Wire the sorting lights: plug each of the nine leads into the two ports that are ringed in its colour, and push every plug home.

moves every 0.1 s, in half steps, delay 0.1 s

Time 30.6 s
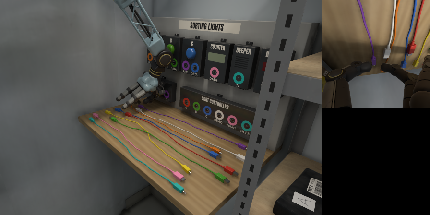C524 R479607499464592518425483436022t500476658i530625657m500521660r470625657e444462429

hold
hold
R506506503502492498500
R510512505502484498500
R508518505500486498500
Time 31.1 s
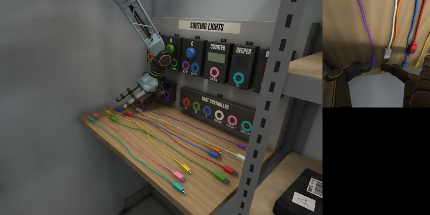C524 R479607499464592518426484435022t500476658i530625657m500521660r470625657e444463429

R504518502500494500500
R498518500
R500514500
R500508500
R500504500
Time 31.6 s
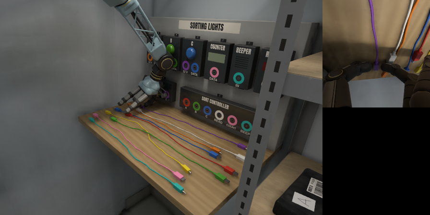C524 R480612500463592516430485430022t500476658i530625657m500521660r470625657e445469430

Rt500499500
hold
hold
Rt500499501m500501501
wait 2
Rt500503500m500497500
Rt500505500m500495500
R500504500
Rm500495500
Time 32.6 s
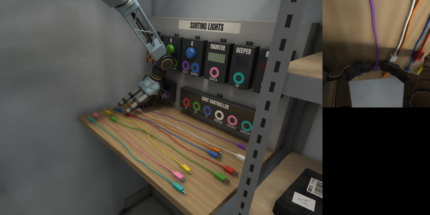C524 R480612500464592516430485430017t500479657i530625657m500519660r470625657e445469430

Rt500503501m500495501
Rm500501500
Rt500498500m500499499
Rt500506496i500496503m500487492r500497503
Rt500513492i500493506m500475485r500493506
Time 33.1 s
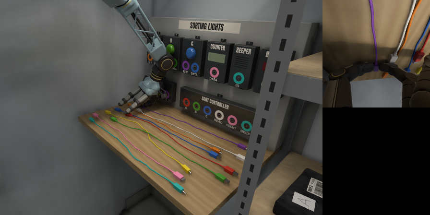C524 R481612500464592517430485430010t500482658i530625657m500516660r470625657e445469430

Rt500518489i500493506m500470480r500493506
Ri500492506m500472481r500492506
Rt500520488i500492506m500471481r500492506
Ri500492506r500492506
Ri500492506m500471480r500492505
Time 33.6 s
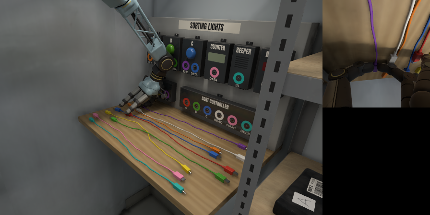C524 R480612500463592516430484430006t500483657i530620661m500512659r470615665e445470430

Rm500471479r500492505
Rt500519487r500492505
R500504500i500499501r500498501
Ri500510491r500517488
Ri500514487
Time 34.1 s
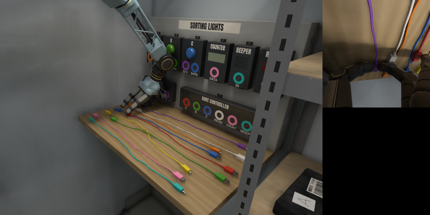C524 R480612500463592516430484430006t500483657i530619661m500512659r470604672e445470430

Rr500516488
Ri500502498r500508492
Ri500495505
Rr500504496
Ri500496504r500506494
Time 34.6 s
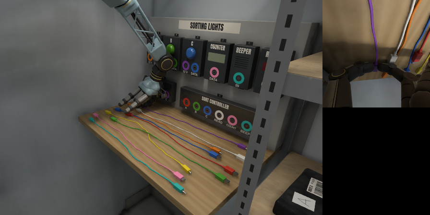C524 R480612500464592516430485430006t500483657i530629652m500512659r470622659e445469430

hold
hold
R498484496500506500500
R497464490502512498500
R494448477504524498500
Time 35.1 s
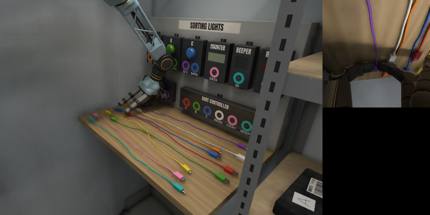C524 R480610499464592518428485432006t500483657i530626656m500512659r470623658e445468430

R489448465504532498500
R490458461504538500500
R492468461506538501500
R496478463506538501500e518434464
R497484468504538498500e517444466
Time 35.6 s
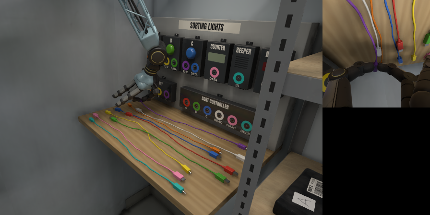C524 R478600491473591532411489455006t500483657i530626656m500512659r470623658e444446424

R500488478504538498500e515458471
R501494486504538498500e510466475
R509496493502538498500e512476479
R512498497502538498500e512482481
R516500502502538496500
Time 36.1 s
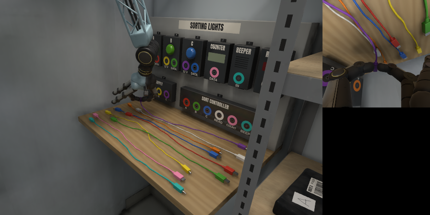C524 R480598487487590542401491488006t500483657i530626656m500512659r470623658e448436417

R516504504502538496500
R519502508500538496500
R521500508500538496500
R523498508500540496500
R524498504498540498500e478496516
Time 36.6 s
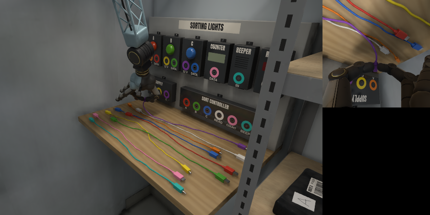C524 R485598489505590544402495521006t500483657i530626656m500512659r470623658e452434413

R524494504496538498500e453494534
R525490507496538496500e453492532
R530486505494538497500e483494508
R538484504492538499500e513498489
R543486512492538499500e536510477
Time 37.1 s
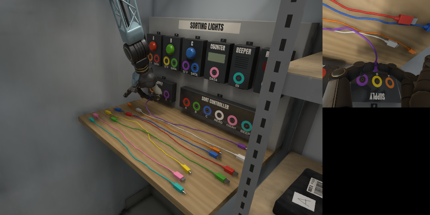C524 R492596489520591537415497553006t500483657i530626656m500512659r470623658e446433417

R544490518492538501500
R542492522496528500500
R534496519498516500500
R519500514
R507500507500502500500
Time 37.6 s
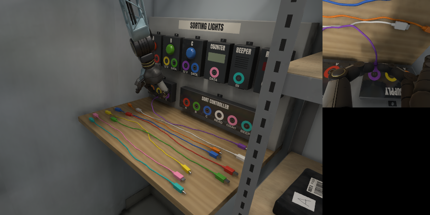C524 R502595493527592526430500572006t500483657i530626656m500512659r470623658e455437412

hold
hold
hold
hold
R504500500
R508502503
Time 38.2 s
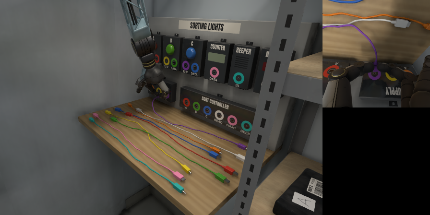C524 R502595494527592526431500572006t500483657i530626656m500512659r470623658e456438412

R510502505
R507502507
R507498509
R507498509
R509498507500498500500
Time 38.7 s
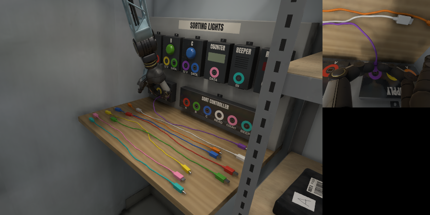C524 R504595495527592526431500572006t500483657i530626656m500512659r470623658e458440411

R509500507500496500500
R509498507502494500500
R511498509502494500500
R513500511500494500500
R515500513500496500500
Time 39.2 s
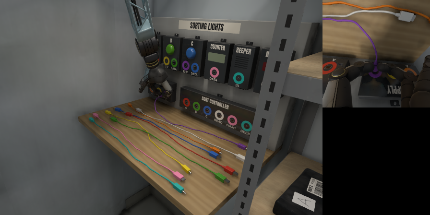C524 R505595496526592528428500569006t500483657i530626656m500512659r470623658e461442409

R500502500500500500500
R498502498500500500500
hold
hold
hold
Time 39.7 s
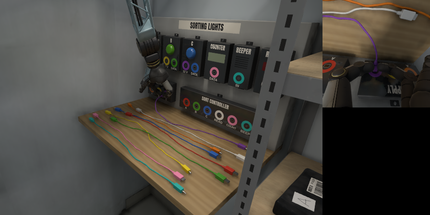C524 R506595497526592528427500568006t500483657i530626656m500512659r470623658e462442409

R498500498500500500500
hold
R500500500500498500500
R504498502
R507498507
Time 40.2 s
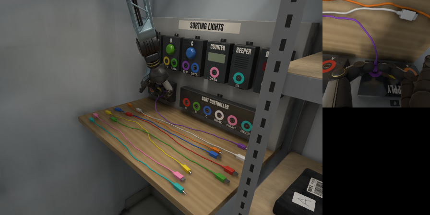C524 R506595497526592528427500568006t500483657i530626656m500512659r470623658e462442409

R511498509
R515498512502498498500
R515500513
R515498513
R515498513500500500500
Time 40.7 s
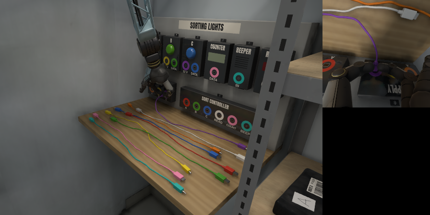C524 R507595497526592529426500567006t500483657i530626656m500513659r470623658e462443408

hold
hold
R506498505t500516490m500474483r500504497
R498500498t500507496m500488494r500502499
R496500498500500500500t500499500m500499500r500499501
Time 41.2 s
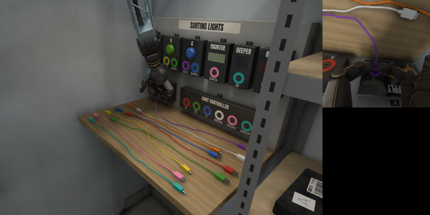C524 R507595497526592528426500568006t500483657i530626656m500512659r470624657e462443409

R494498495m500501500r500498502
R483496484
R467490469t500499499m500500499
R445482450500496500500t500498499m500501499
R429478441502490500500t500494500m500507500
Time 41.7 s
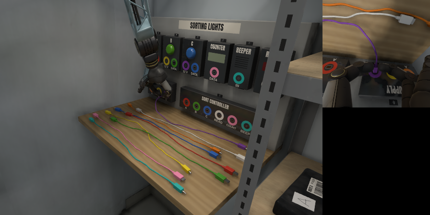C524 R503594494526592529427500568009t500482657i530626656m500514660r470624658e458438410

R428480439502482500500m500508501r500501499
R433484445504476500500t500496501i500499501
R449492465504470500500e440470520
R467498489506466503500e490490499
R481504508504464502500
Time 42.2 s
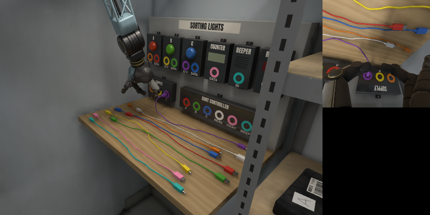C524 R487589482521591536416498554022t500476658i530625657m500521660r470623658e435424419

R480506518502462504500
R468502523502462504500r500502498
R462498520502462504500
R452500521502460504500
R446502523500460504500
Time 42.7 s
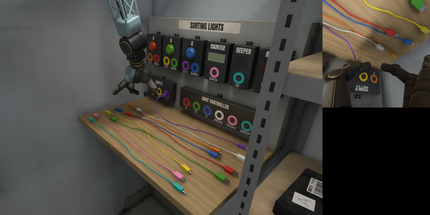C524 R479590486506590542403494524023t500476658i530625657m500522660r470623659e444425413

R448502523499462506500
R452502523499462506500
R459506526498462504500
R467512529496462504500
R478520536496462504500
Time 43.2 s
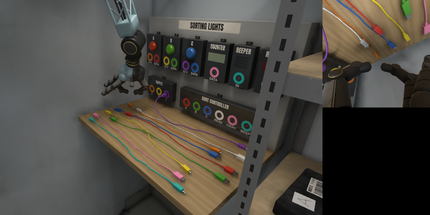C524 R467591492488591540401491490023t500476658i530625657m500522660r470623659e438428419

R490528537496464504500
R502542538496464504500
R508556537493462505500
R509560527496470504500
R507552515498482502500e517564514
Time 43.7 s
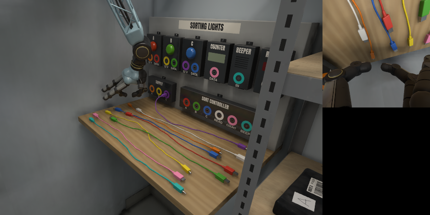C524 R464599501472592529410486459023t500476658i530625657m500522660r470623659e434444430

R504530504e516534504
R502512500
hold
hold
hold
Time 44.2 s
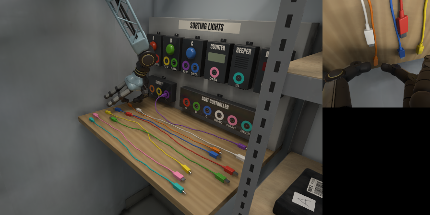C524 R465607503469592526414485452023t500476658i530625657m500522660r470623659e436453432

hold
hold
R500508498500496500500
R500518498500494500500
R500524498
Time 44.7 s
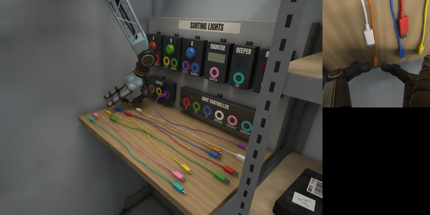C524 R465608503469592525415485450023t500476658i530625657m500522660r470623659e437454432

R500520500
R500516500
R500514500
R500510500
hold
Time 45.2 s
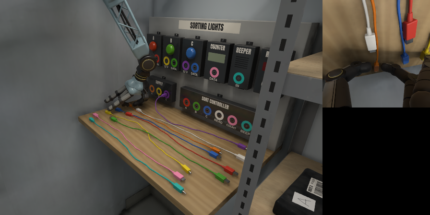C524 R465612503469592525415485449022t500477657i530625657m500522660r470623659e437458432

hold
R498506498t500502501m500496500r500502498
Rt500504501m500495500
R498506498m500495500
Rt500503501m500495500
Rt500502501m500495500
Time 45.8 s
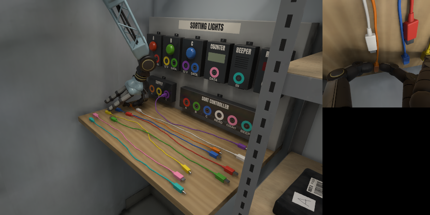C524 R465612503469592525415485449013t500480657i530625657m500517660r470622660e437458432

Rt500502501m500495500
Rt500498501m500499500
Rt500506497i500498502m500487492r500501499
Rt500513493i500494505m500477484r500497502
Rt500518489i500492506m500471478r500494505
Ri500492506m500473481r500493506
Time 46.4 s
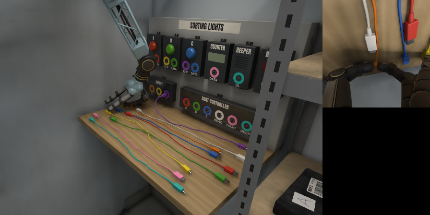C524 R465612503469592525415485449007t500482656i530623658m500512659r470620662e437459432

Rt500519489i500492506m500471481r500494504
Rr500495503
Ri500492506m500471480r500495503
Rt500519488r500493504
Ri500492506r500492504
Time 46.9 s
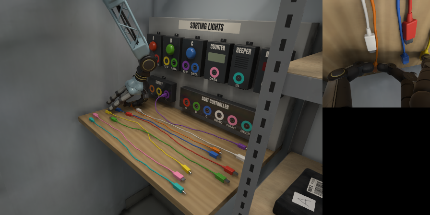C524 R465612503468592524415484450006t500482657i530620661m500512659r470609669e437459433

Ri500503497r500504497
Ri500511490r500518487
Ri500512489
Rr500515488
Ri500501500r500508493
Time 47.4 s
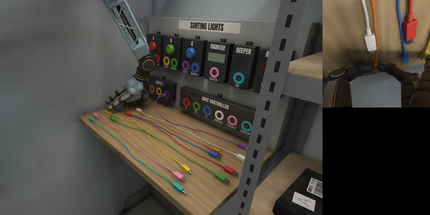C524 R465612503469592525415484450006t500483657i530628653m500512659r470618662e437459433

Ri500496504r500505496
hold
Ri500498501
hold
hold
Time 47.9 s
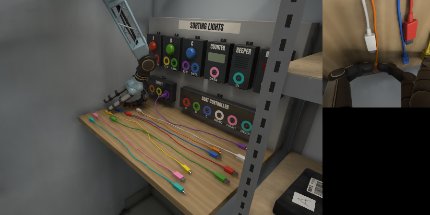C524 R465612503469592525415485449006t500482657i530624657m500512659r470627655e437458432

R502484500500504502500
R504460500500508504500
R512438503501518508500
R516432504501528510500
R524436504503534514500
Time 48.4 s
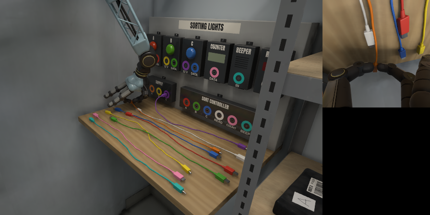C524 R466606503468591527412483455006t500482657i530622659m500512659r470626655e437453431

R525440507503536514500
R528446503502534516500e523464472
R528446505500534516500e521466474
R530450503500534516500
R530450505502534516500
